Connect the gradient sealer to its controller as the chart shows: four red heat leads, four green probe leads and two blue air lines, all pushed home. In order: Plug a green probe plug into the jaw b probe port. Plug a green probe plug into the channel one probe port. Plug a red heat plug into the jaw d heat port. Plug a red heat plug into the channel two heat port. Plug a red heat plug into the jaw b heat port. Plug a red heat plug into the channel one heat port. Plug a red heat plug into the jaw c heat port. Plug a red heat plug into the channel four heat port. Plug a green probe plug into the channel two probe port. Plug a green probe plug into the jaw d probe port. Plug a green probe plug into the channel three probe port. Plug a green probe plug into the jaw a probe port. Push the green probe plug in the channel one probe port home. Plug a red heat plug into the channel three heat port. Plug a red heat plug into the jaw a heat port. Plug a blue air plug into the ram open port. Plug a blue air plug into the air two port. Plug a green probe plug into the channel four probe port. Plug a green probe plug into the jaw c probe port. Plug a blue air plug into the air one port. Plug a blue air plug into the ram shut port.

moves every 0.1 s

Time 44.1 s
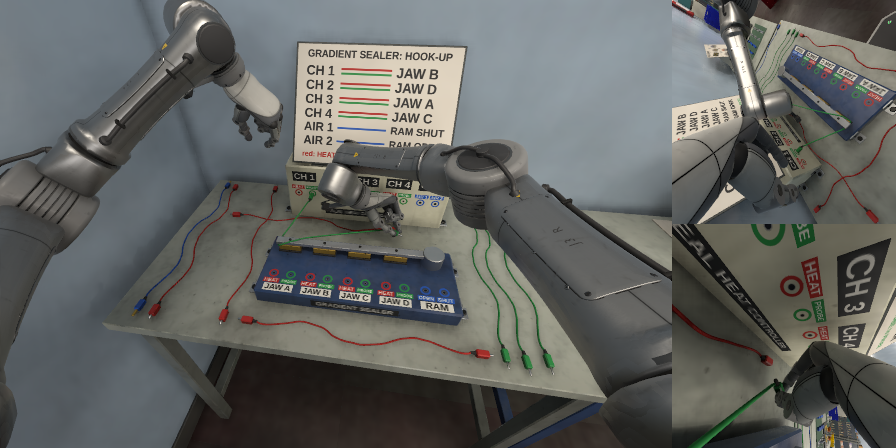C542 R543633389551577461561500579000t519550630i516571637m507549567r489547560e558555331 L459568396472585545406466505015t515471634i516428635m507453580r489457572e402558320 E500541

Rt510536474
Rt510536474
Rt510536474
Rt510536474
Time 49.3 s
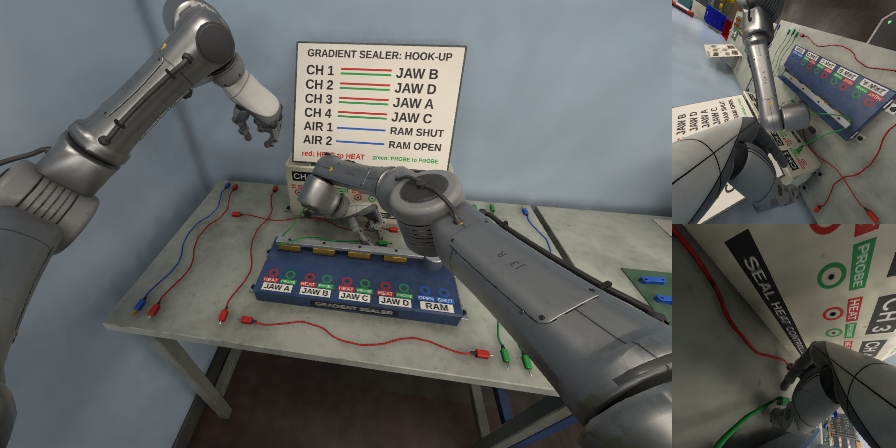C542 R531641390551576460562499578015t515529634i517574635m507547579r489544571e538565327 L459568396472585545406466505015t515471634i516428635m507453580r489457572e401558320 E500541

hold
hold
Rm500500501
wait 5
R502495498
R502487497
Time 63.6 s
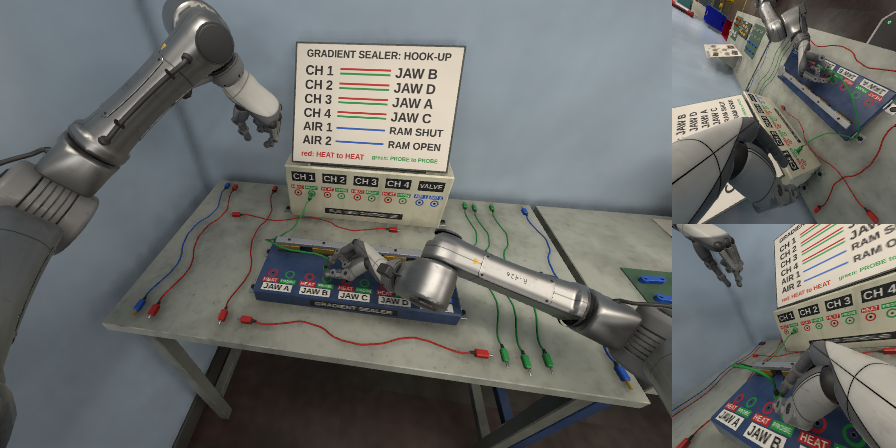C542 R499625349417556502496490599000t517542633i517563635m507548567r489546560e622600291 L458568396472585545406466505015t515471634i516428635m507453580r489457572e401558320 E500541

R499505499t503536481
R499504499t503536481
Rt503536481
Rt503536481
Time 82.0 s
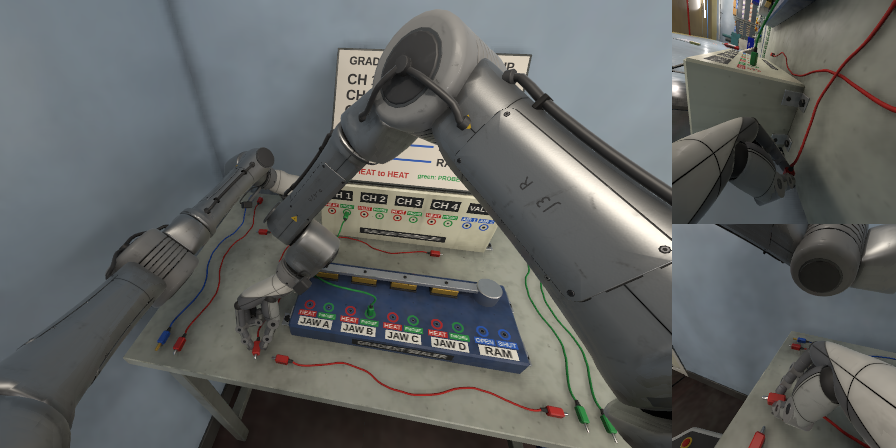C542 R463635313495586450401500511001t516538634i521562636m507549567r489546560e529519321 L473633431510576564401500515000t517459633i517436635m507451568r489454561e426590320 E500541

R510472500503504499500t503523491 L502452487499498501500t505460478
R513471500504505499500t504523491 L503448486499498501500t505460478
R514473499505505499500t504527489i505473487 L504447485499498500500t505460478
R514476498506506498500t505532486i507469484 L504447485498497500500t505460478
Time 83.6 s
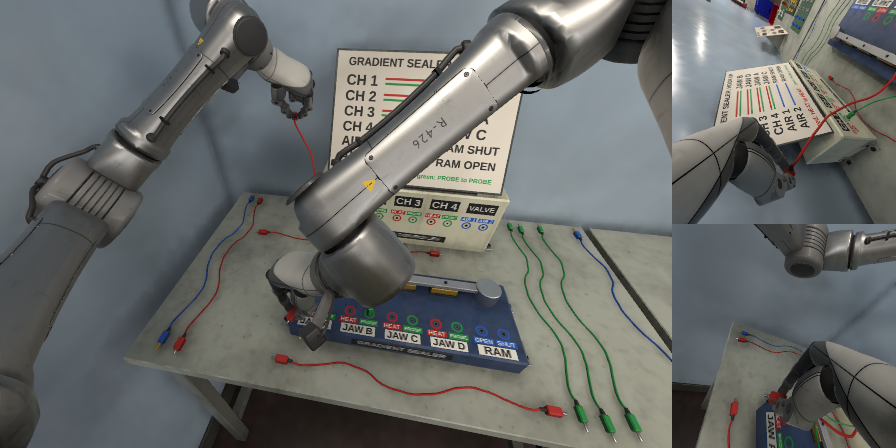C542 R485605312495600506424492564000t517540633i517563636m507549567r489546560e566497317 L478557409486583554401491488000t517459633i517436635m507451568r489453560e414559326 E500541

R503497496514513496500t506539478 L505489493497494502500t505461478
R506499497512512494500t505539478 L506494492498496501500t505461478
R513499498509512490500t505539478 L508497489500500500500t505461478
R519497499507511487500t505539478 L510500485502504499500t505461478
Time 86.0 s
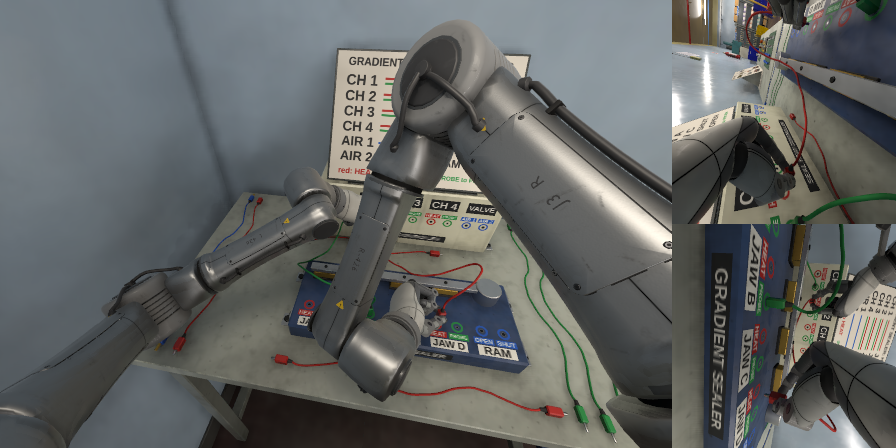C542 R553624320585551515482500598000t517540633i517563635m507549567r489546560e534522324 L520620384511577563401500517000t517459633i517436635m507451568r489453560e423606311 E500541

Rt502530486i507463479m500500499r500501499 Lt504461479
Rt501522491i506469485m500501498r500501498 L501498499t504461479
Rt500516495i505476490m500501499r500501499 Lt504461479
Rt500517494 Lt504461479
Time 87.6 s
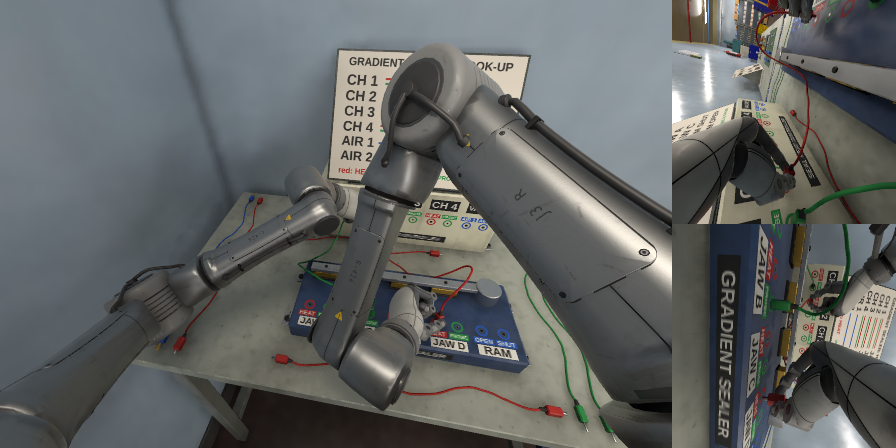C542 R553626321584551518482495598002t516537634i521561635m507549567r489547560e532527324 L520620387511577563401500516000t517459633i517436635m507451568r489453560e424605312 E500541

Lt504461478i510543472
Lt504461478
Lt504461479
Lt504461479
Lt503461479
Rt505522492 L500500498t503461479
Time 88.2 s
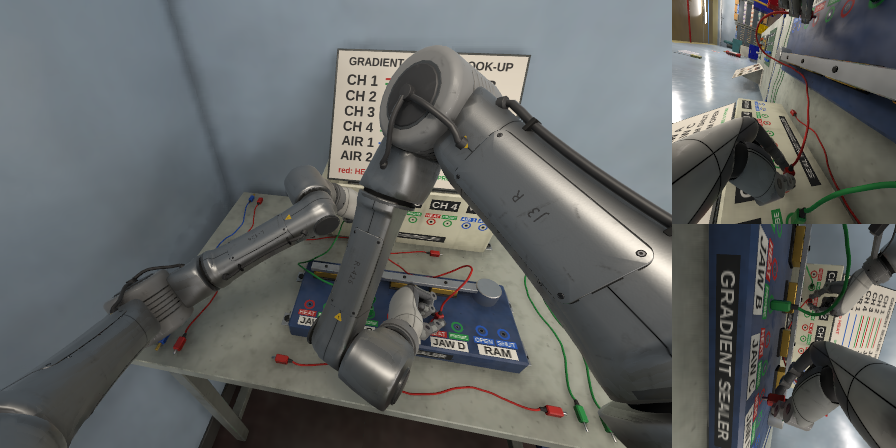C542 R552626321584551518482494598002t516537634i521561635m507549567r489547560e531527324 L520620387511576564401500516000t517459633i517436635m507451568r489453560e424605312 E500541

Lt503461479
Lt503461479
Rt506522492 Lt503461479
Rt506522492 Lt503461479
Rt507522492 Lt503461479
Rt507522492 Lt503461479
R501499501t507522492 L500498499500499500500t503461479
R501499503t507522492 Lt503461479
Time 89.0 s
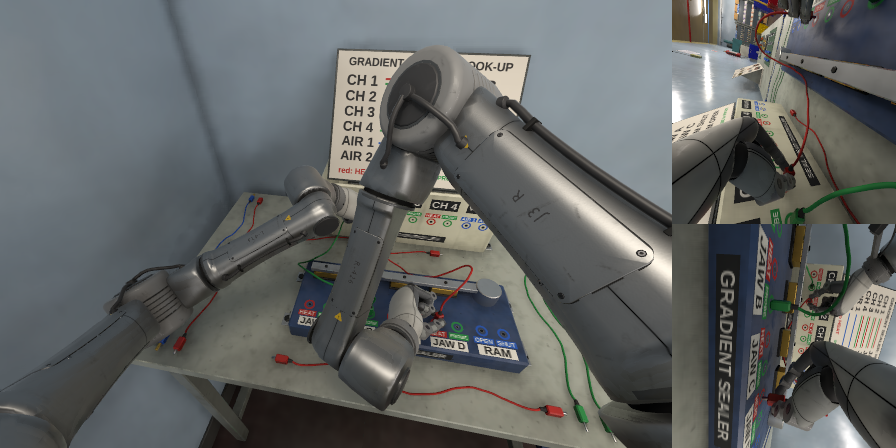C542 R553626321584551518482494598002t516537634i521561635m507549567r489547560e532527324 L520620387510577564401500516000t517459633i517436635m507451568r489453560e424605312 E500541

R501501502t508522492 L501498501t503461479
R500503499t508522492 L502499503t503461479
R501504498t508522492 L502500504t503461479
R502505498t509522492 L501500504t503461479
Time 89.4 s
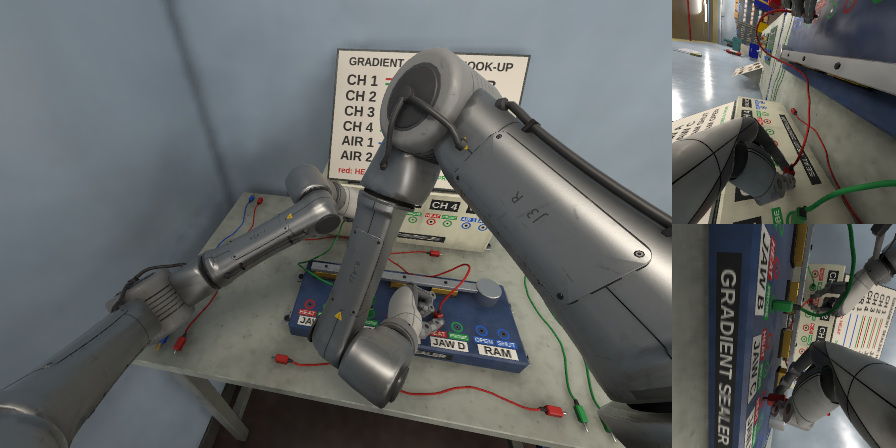C542 R553627322584550518482494598001t516537634i521561635m507549567r489547560e532528325 L520620388510577563401500516000t517459633i517436635m507451568r489453560e425605312 E500541

R502506497t509524491i500477490 L501500505t503462479
R501507496500500500500t509528488i501473487r500499501 L500500506t503462479
R502508497t510532485i503469483 L500500507t503462479
R502508498t510536482i506465480 L501500508501500501500t503462479
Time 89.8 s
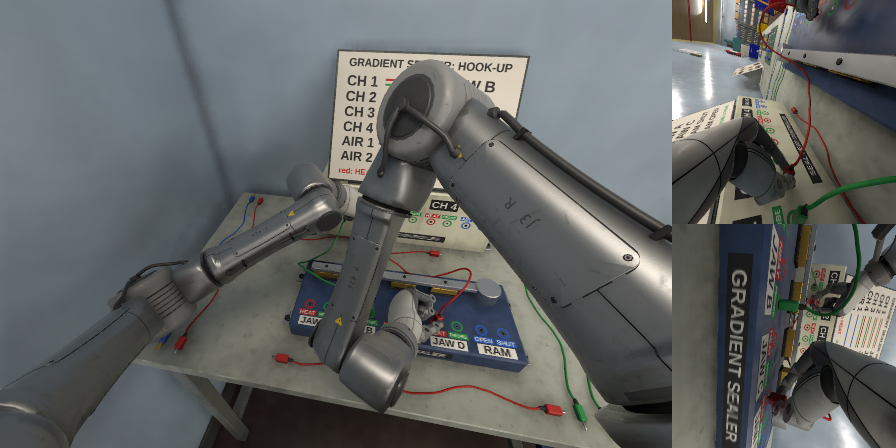C542 R553629322585550519482493598001t517538634i518562635m507549567r489546560e531530326 L520620390511577563401500516000t517459633i517436634m507451568r489453560e426604314 E500541

R502508500499503500500t511539479i508462477 L502500509501500503500t503462479
R502508501499504500500t511542476i510459474 L502500509501499504500t503462479
R502508500499500501500t511542476 L501500507501499501500t503462479i509543473
R502507499500497501500t506542476 L500500507500499497500t503462479
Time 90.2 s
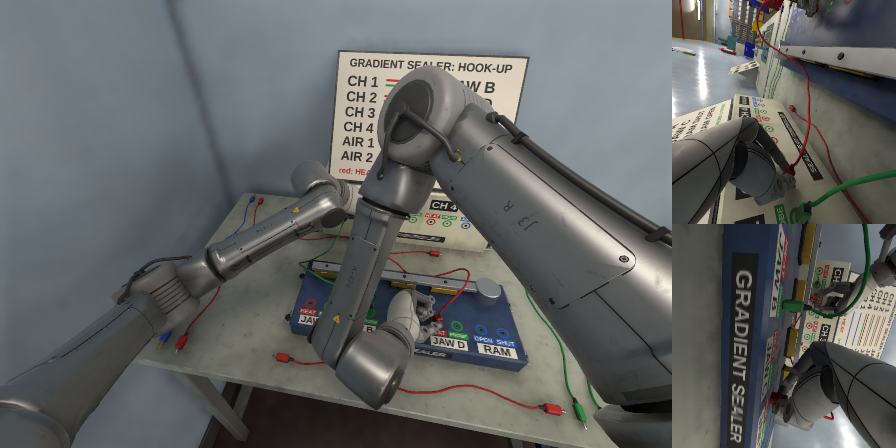C542 R553630322585549517484494599000t517540633i517563635m507549568r489546560e531532327 L521620392508577564401497516000t517459633i518436634m507451568r489453560e427602316 E500541

Rt506541476i510457473 Lt503461479
R502507500499499501500t506541476 Lt503462479
Rt506541477 Lt506459476i508541476
Rt506541477 L501500507501500500500t506459476
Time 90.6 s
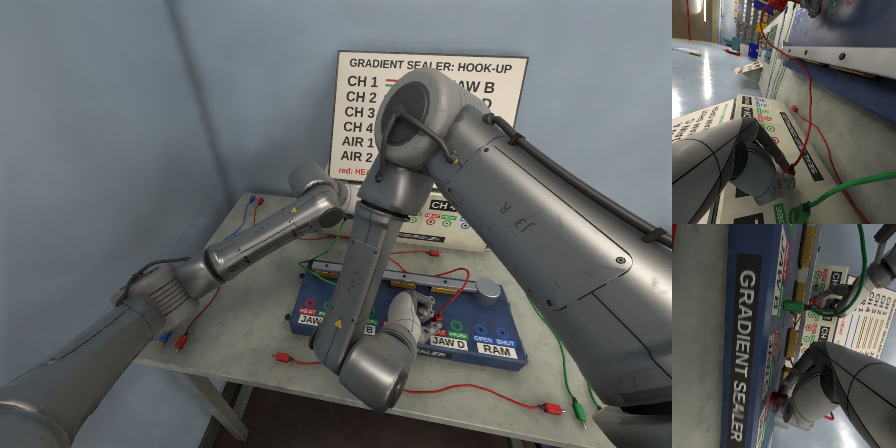C541 R553630322585549519482493598000t517540633i517563635m507549568r489546560e531532327 L521620392510577563401500516000t517459633i518436634m507451568r489453560e427603315 E500541

Rt506541477 Lt505459477
Rt506541477 Lt505460477
R502506500t506541477 L501500506t505460477
R501502500t506541477 L500499502t505460477
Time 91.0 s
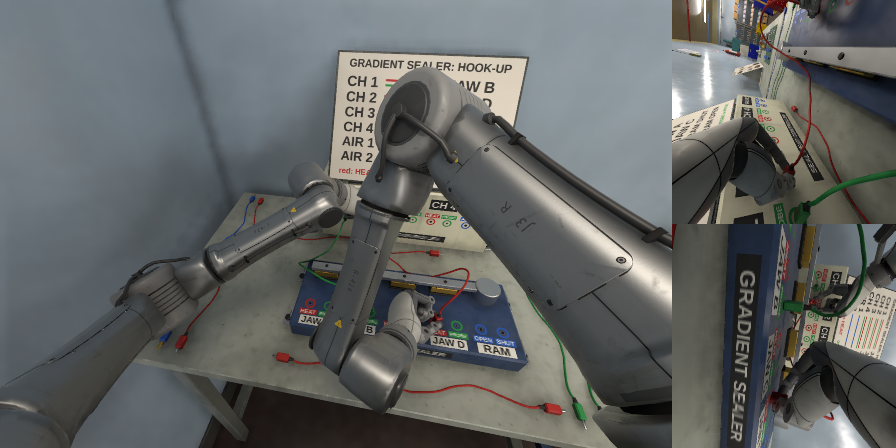C542 R553630322585550519482493598000t517540633i517563635m507549568r489546560e531532327 L521620392510577563401500516000t517458633i518435634m507451568r489453560e426603315 E500541

R501499500t506541477 L500499499t505460477
R501498500t506541476 L500499498t505460477
R501497500t506541476 L500499497t505460477
Rt506541477 Lt505460477
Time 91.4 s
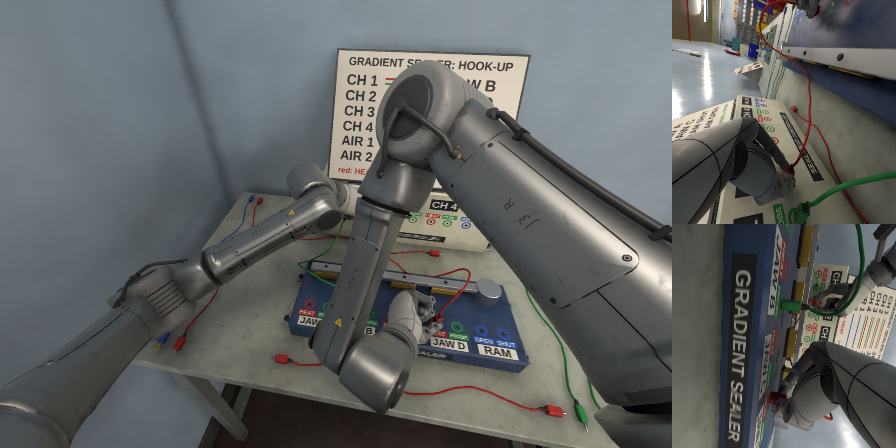C542 R553629321584550518482494598000t517540633i517563635m507549568r489546560e531530325 L520620390510576564401500516000t517458633i517435634m507451568r489453560e425603313 E500541

Rt506541477 Lt506460476i509542475
Rt506541476 Lt506460476
Rt506541476 Lt506460477
R500499499t503531486i506468484 Lt503470485i506531485
R500501499t501509497i502490497 L500498500t501491497i502510497
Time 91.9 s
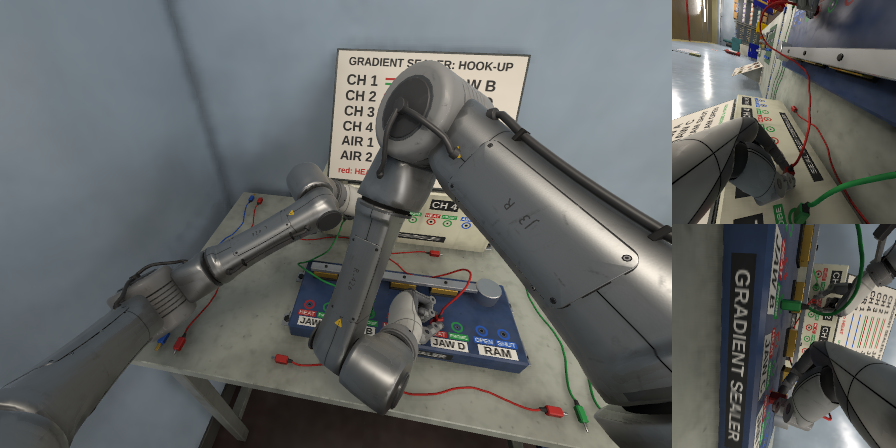C542 R553629321584550518482494598000t517540633i517563635m507549568r489546560e530530325 L520620390510576564401500516000t517459633i517435634m507451568r489453560e425603313 E500541

R500502499t500499500i500501500 L500498502t500501500i500499500
hold
Ri499500500 Li499500500
Rt500500499i500500499 Lt500501500i500500499
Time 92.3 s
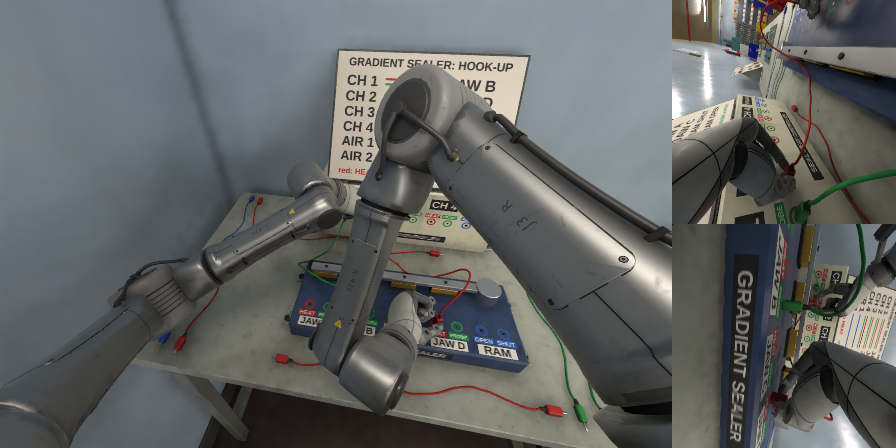C542 R553630321584550519482494598004t516537634i517565636m507549568r489546560e530531325 L520620391510576564401500516002t517460633i517432635m507451568r489453560e425603313 E500541

Rt500498499i500502499 Lt500503500i500498500
R500500499t499492500i500507500m500500502r500499503 Lt498509500i500494500m500500502r500502504
R500499499t498490501i499509500m500498508r500499506 L500499498t498510500i499492500m500501508r500501505
R498494499t499494501i499505500m500499505r500499506 L499496494t499507501i500495501m500501506r500501506
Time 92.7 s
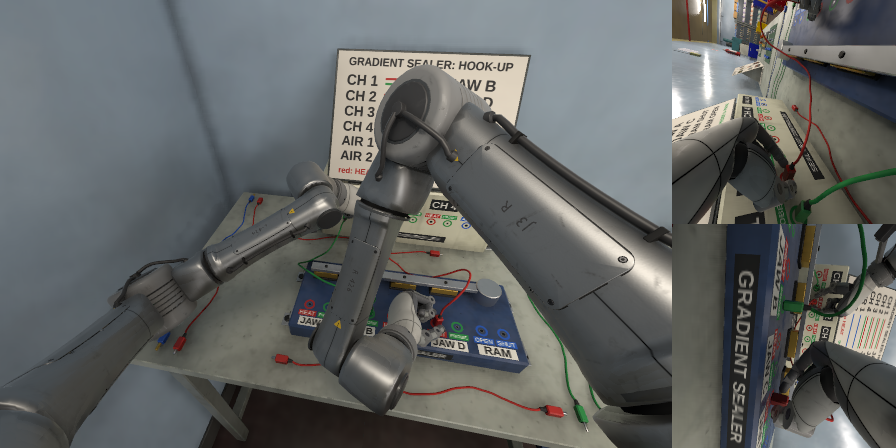C542 R553630321584550519482494598013t515531633i517571635m507548570r489545563e530531325 L520620391510576564401500516012t516468633i517427635m507452570r489454563e425603313 E500541

R496487499m500499508r500499506 L498492489i500499501m500500507r500501506
R495479500500500501500i500499500m499500506r500499505 L495486485500499500500i500502500
R495472501r500499504 L492481484499497500500i500503500r500502504e494501498
R497464505499501502500r500499502 L487475486498495500500m500500502e493498500
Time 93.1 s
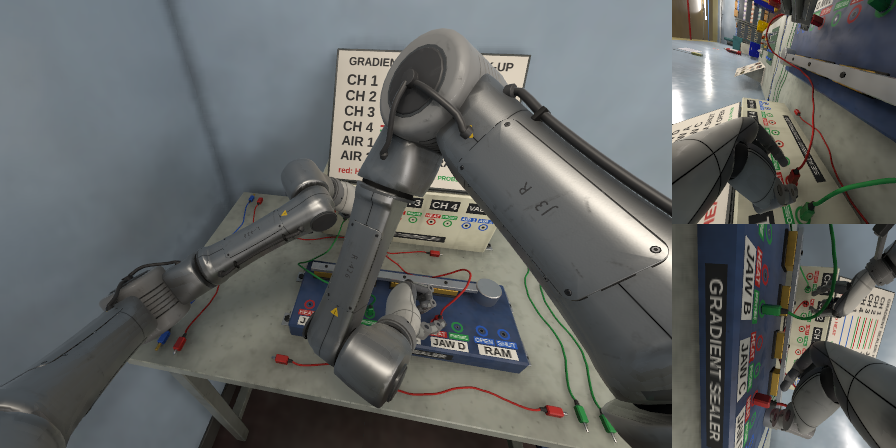C542 R550622321584551519482494598015t515529634i516573635m507547579r489544570e531522323 L518614386509577564401500514015t515471634i517426635m507452577r489456570e422604312 E500541

R500459510498501504500m500500501 L482470488498492500500
R504457514497500505500m500500501 L478468493497489500500m500500502r500500501
R508458517496500506500 L476468498496487501500
R510461519496501507500 L475470502495486501500m500501501
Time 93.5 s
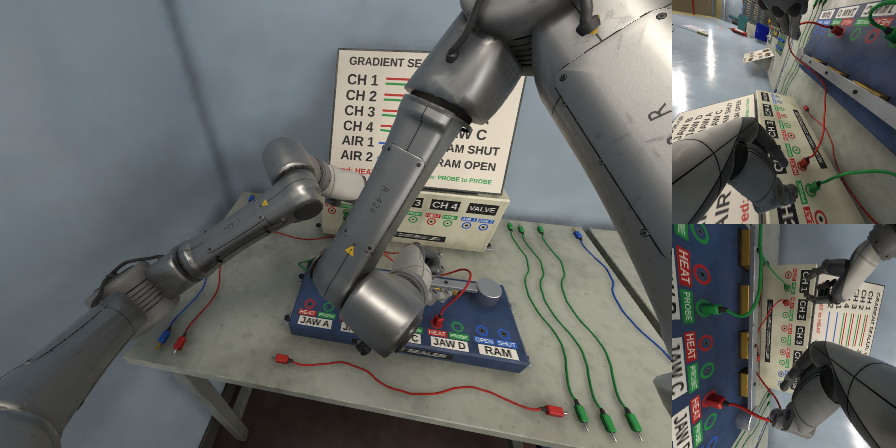C542 R552604328580558516483497598015t515529634i517573635m507547580r489543571e547497316 L508601383500579561400501499015t515471634i517427636m507452579r489457571e418600313 E500541

R511466518496501507500 L475474504495485501500m500501501
R511472517496501507500 L476478506496484500500
R511476517496501507500 L477481507496484500500i499500500
R510481516496501507500 L478485508495485501500
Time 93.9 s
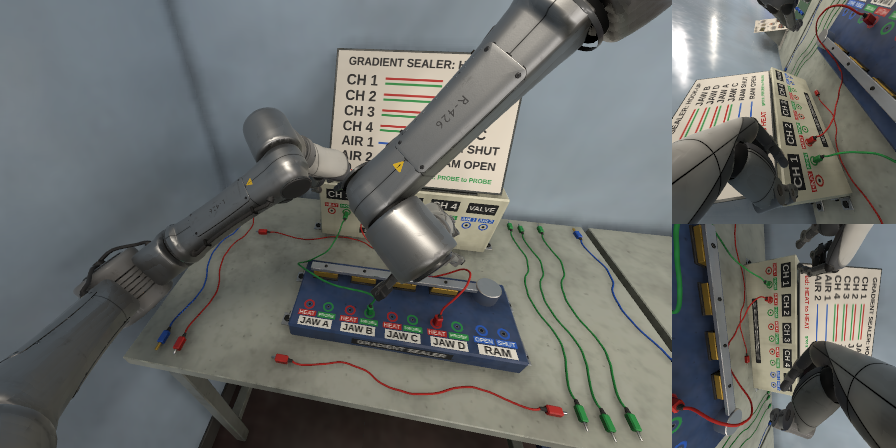C542 R555591335574567510484502599015t515529634i517573635m507547580r489543571e569483307 L496592385487583554403500476014t515471634i517427636m507453580r489457571e416594316 E500541

R510485514497501508500 L479488508495485501500
R510488513496500508500 L481491508496484501500
R509490512496500507500 L482493507496484501500
R508493512496501508500 L482495507496483501500
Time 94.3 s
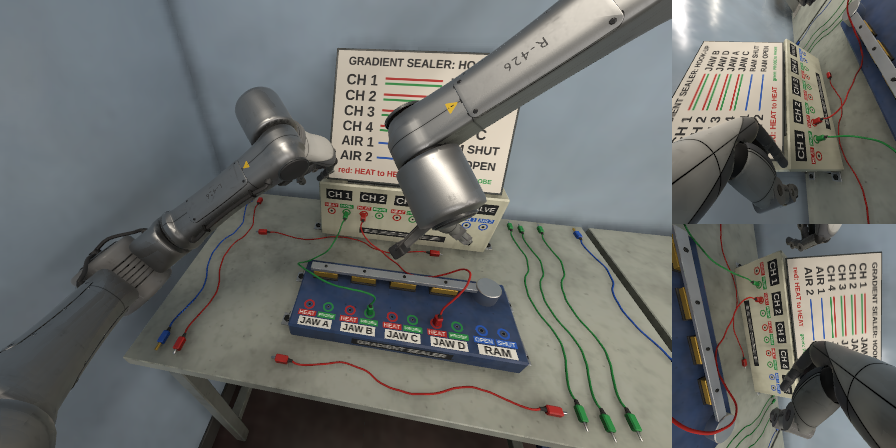C542 R559587341567574506485506599015t515529634i517573635m507547580r489543571e585480300 L488589388476586544410497457014t515471634i516427636m507453580r489457571e416590318 E500541

R507495511496501508500 L483497507496484500500
R504497506498500505500 L490498504497490500500
hold
hold
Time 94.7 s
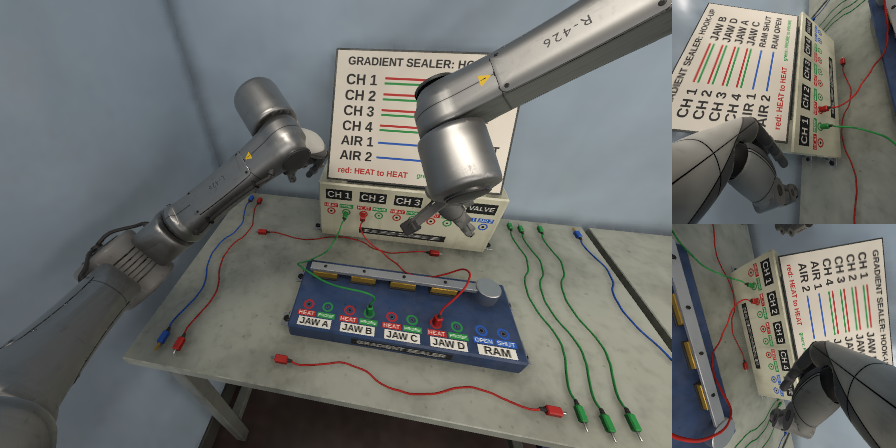C542 R561586345560580502485509598015t515529634i517573635m507547580r489543571e593481297 L482588390468588534419494441014t515471634i516427636m507453580r489457571e417588319 E500541

hold
R500499499
Rt500498500i500501500
R501500501500500501500t499495500i500505500 L499500500501496501500
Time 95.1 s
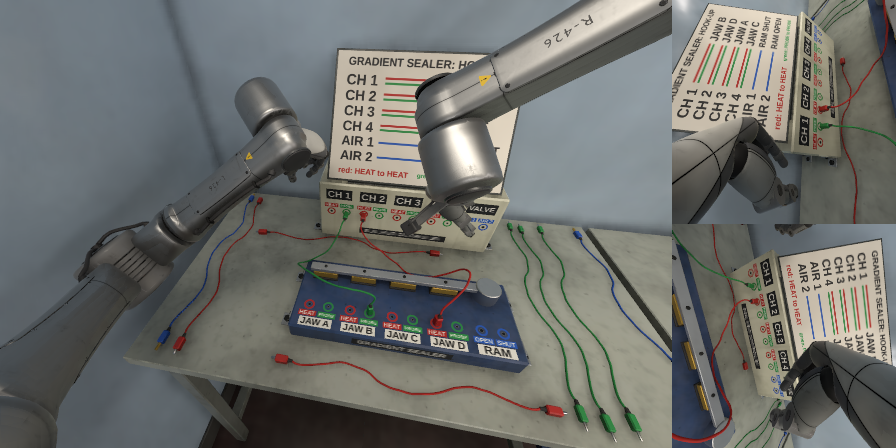C542 R561585345560580502485509598015t515528634i517573635m507547580r489543571e593481297 L482588390468588535419494441014t515471634i516427636m507453580r489457571e417588319 E500541

R503501503500500502500t499492500i500508500 L496501501501491501500
R505502505501500503500t498490500i499510500 L493502502502487501500
R505504508501500503500t498489500i499511500 L491503503502484501500
R505506510501500503500t498489500i500511500 L490506503502483501500
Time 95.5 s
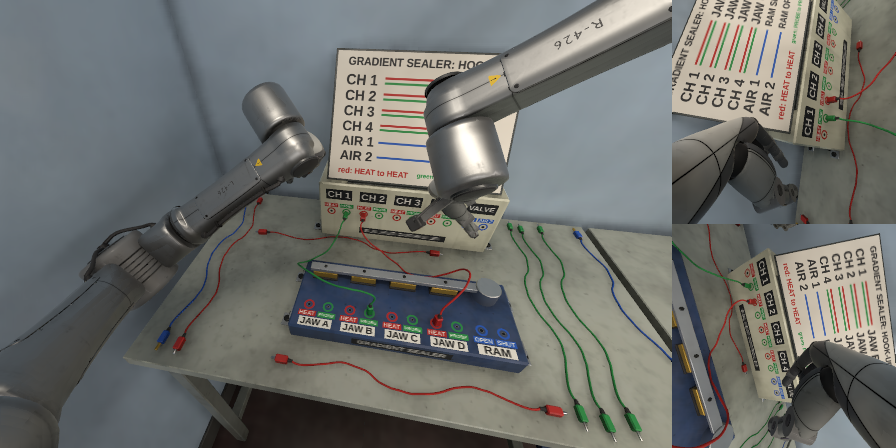C542 R562587348557582503484508598032t513518634i516584635m506547580r489543571e597483297 L479589391461587530432495427014t515471634i516427636m507453580r489457571e419589319 E500541

R506509511502500503500t498489500i500511500 L488509504502483501500
R507512512502499504500t498489500i500511500 L485512505502483502500
R507515513501499504500t499491500i500509500e517521509 L482514506502483502500
R508519515502499504500e517526512 L480518506502483502500
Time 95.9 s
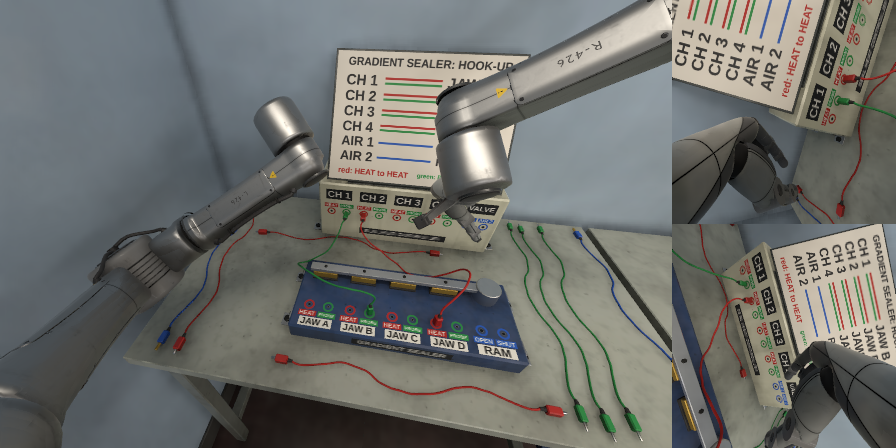C542 R565591353553585504484506598050t511505634i516597635m506547580r489543571e602489299 L473593393454586522450495414014t515471634i516427636m507453580r489457571e421592319 E500541

R509524517502500503500 L478522507503483501500
R509529518502500503500 L475527508503483501500
R508533519502499504500 L472532509502483502500
R508538519502499504500 L471537508502485502500
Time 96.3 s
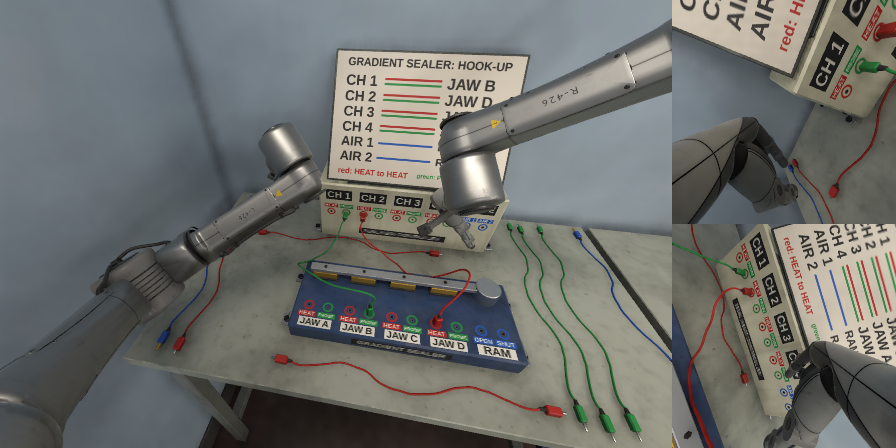C542 R569605362548587506483503599056t511502634i516600635m506547580r489543571e605499305 L461606397447584510478498403014t515471634i516427636m507453580r489457571e421597316 E500541

R508541518 L474539508502487501500
R507542515501499502500 L477540507501490501500
R506540512501499502500 L481538505501493501500
R504535507 L487534502501495500500
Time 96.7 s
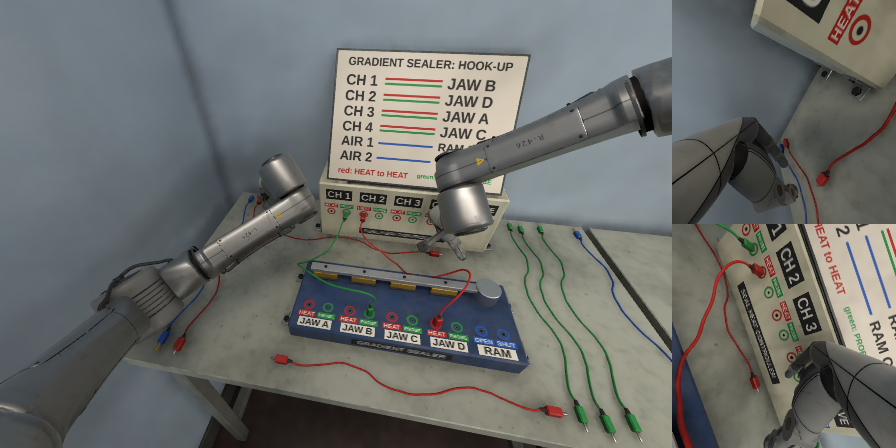C542 R572622368546589507483502598056t511502634i516600635m506547580r489543571e605512312 L452622400445584503492499400014t515471634i516427636m507453580r489457571e419604311 E500541

R501530504 L492529500501497500500
R500520501501500501500 L496519500
L498508499
hold
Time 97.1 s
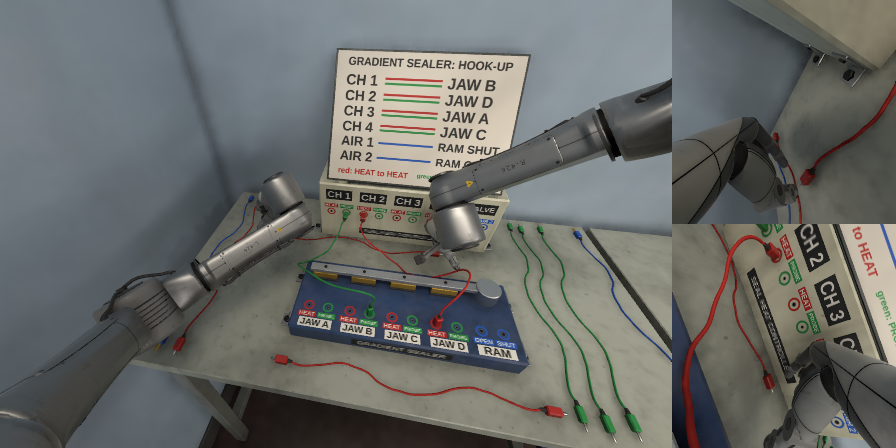C542 R573633370545589507483501598056t511502634i516600635m506547580r489543571e604519315 L449633401445583502496500400014t515471634i516427636m507453580r489457571e420607309 E500541

hold
R499499499
hold
hold
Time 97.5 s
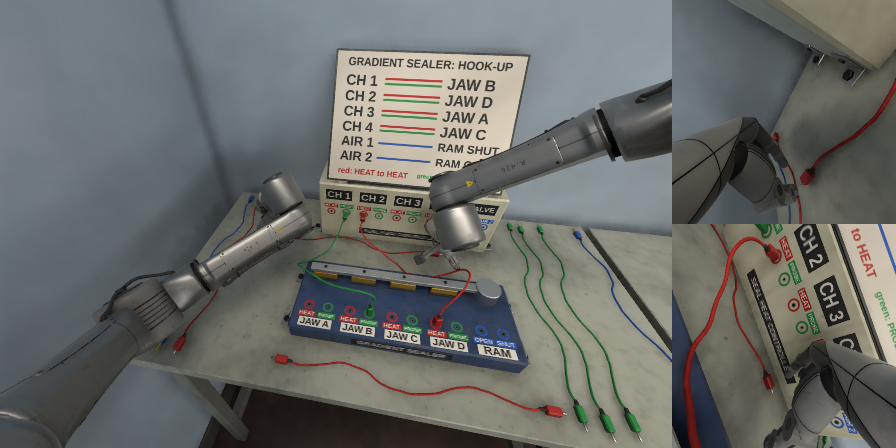C542 R573633371544589507482501598056t511502634i516600635m506547580r489543571e604519316 L449633401445583502496500400014t515471634i516427636m507453580r489457571e419607309 E500541

R499499499 L499499500
R498499499
L499498499
hold
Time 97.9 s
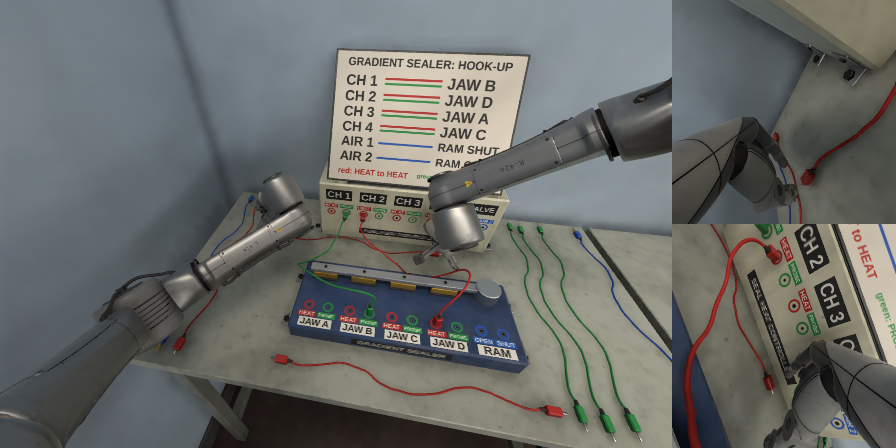C542 R572633371544589507482501598056t511502634i516600635m506547580r489543571e604519316 L449633401445583502496500400014t515471634i516427636m507453580r489457571e419607309 E500541

hold
R500506498501499500500 L500507498
R500513498 L500515497
R500516498e494512507 L499517497500501500500
